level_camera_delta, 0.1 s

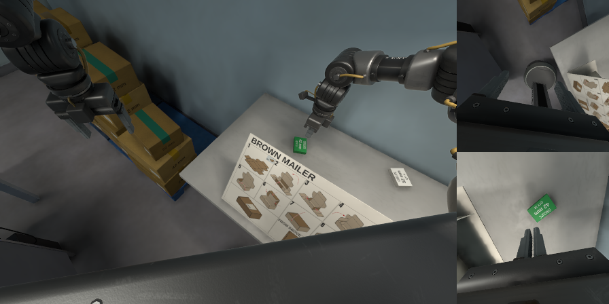R 315 616 481, 0 100 0, 62 0 78, 5. L -295 387 312, 0 100 0, 99 0 15, 94. Base. Head -9 57. Camera 757, 0 84 54, 100 0 0

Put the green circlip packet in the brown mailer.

R500502502500497500540 B500500500
